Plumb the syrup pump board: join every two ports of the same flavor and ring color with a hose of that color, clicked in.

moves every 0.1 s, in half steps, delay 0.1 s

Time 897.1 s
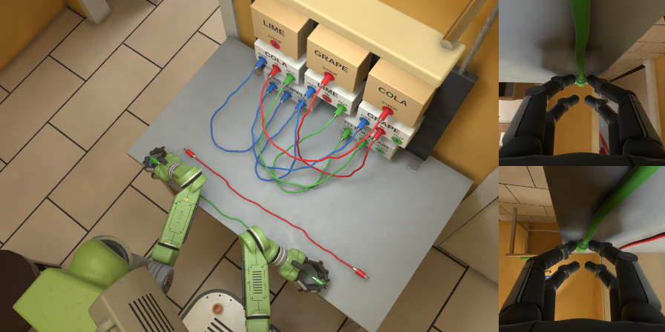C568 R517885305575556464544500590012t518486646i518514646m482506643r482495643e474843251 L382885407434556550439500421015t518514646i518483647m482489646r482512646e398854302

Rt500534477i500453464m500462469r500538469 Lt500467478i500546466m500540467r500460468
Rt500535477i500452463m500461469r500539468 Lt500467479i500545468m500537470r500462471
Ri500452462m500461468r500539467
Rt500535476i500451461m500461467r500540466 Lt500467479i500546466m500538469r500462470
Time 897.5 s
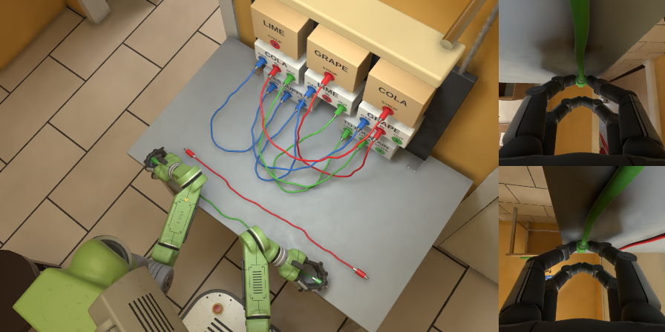C568 R517885305575556464544500590010t518487645i518514645m482505642r482496642e474843251 L381885407434556550439500421011t518512645i518485645m482496643r482505643e398854302

hold
R498498499i500451462m500461468r500539467 L501496498
R496480500500498500500 L504474495
R494456504500494500500t500533479i500453466m500463471r500537471 L510446496t500469481i500544469m500536472r500464473
R495434511500484500500t500528484i500459474m500469479r500531478 L520416500t500475486i500537478m500530480r500471481
R499420519500474500500t500522489i500467482m500476486r500524486 L530398506t500480490i500530484m500522487r500478487
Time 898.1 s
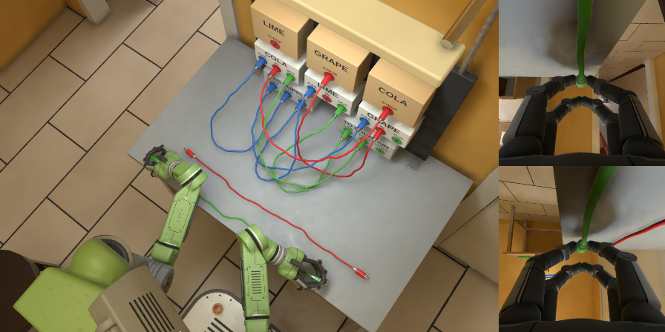C568 R516877306577556468539500592011t518487645i518514646m482505642r482496642e474841249 L384875406434556550439500421011t518512645i518485645m482496643r482505643e398852303

R503408529500468500500t500516493i500474488m500483492r500517492 L541388515500502500500t500483492i500526488m500519490r500482490
R506404537500466500500t500518492i500472486m500481490r500519490 L547386522500508500500t500484493i500525488m500518490r500482491
R510404543500466500500t500517492i500475488m500483491r500517491e500502506 L557390524500514500500t500484493i500523489m500517491r500484492
R515406547500468500500t500519491i500472486m500480489r500520489e500508522 L568396520500522500500t500481491i500527487m500520488r500480489e526462532
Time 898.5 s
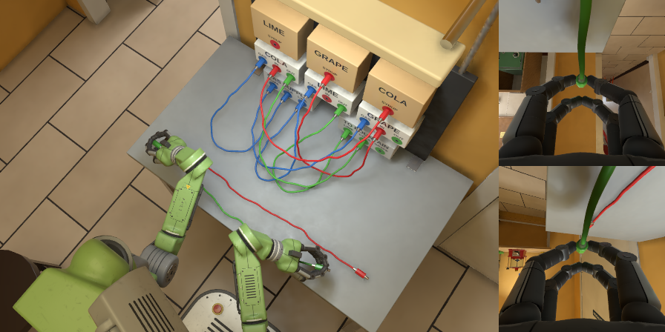C568 R517858315582556488515500599012t518486646i518514646m482505643r482495643e473841248 L394852411437556554435500424012t518513646i518485646m482496643r482506644e403846312

R522414557501470498500t500521490i500470484m500478487r500522487 L582406510500528500500t500479490i500529485m500523487r500477487e522464520
R531424567501472498500t500522489i500469483r500523486 L595418501500532500500t500479489i500530484m500523486r500477486e523470512
R542450576501472498500t501526486i500463478m500472482r500528481 L606436490500534500500t500477487i500533481m500526483r500474483e526480506
R552474582500470500500t501530482i500458472m500467476r500533475e505496524 L613446484503536499500t500472484i500539476m500532478r500469478e527484503
